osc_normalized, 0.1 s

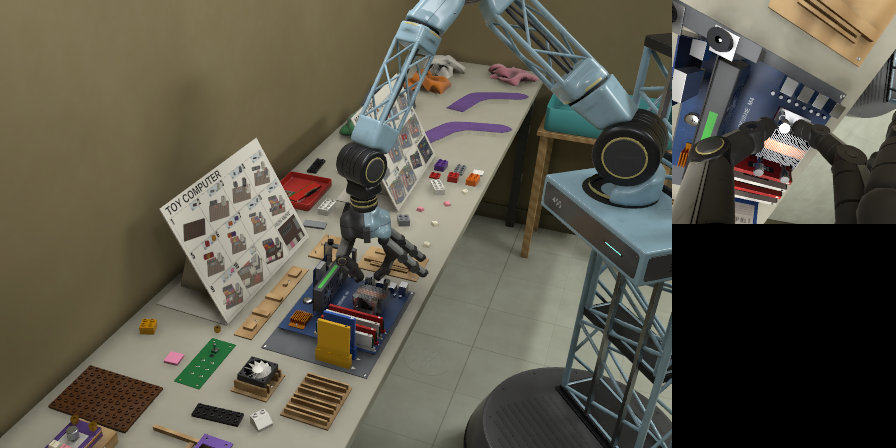R 585 -149 67, -9 2 -100, -96 28 9, 21, tips 0 -23 175, 30 125 157, 0 21 178, -30 122 159. Camera 1098 1171 1015, -27 -82 -50, -95 30 1

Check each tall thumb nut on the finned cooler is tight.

[0.000, 0.000, 0.000, 0.000, 0.000, 0.000, 0.82, 0.000, 0.019, 0.000, 0.000, 0.000, 0.000, 0.000, -0.030, 0.001, 0.000, 0.000, 0.000]
